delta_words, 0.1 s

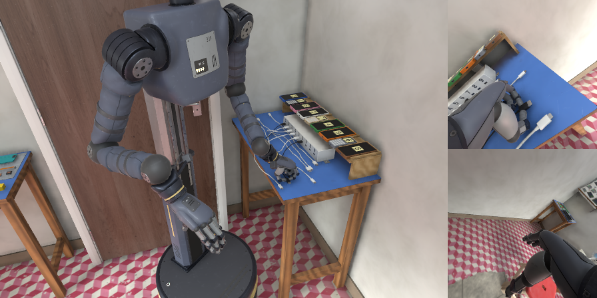R -89 621 548, 0 100 0, 88 0 -48, 96, tips 15 -12 123, 21 106 124, 4 106 125, -13 107 122, -28 104 102. L 230 834 1015, 7 100 1, -98 7 -19, 3, tips 18 -34 105, 18 -59 108, 7 -44 68, -10 -40 59, -21 -40 54. Base. Camera 830, -3 54 84, 100 5 0

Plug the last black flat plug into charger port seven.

R right 0t500500500i500500500m500500500r500500500l500500500 L right 2 up 14 away 2 ccw 1 close 3t501485493i503515491m500500497r500499498l500499498 B500500500
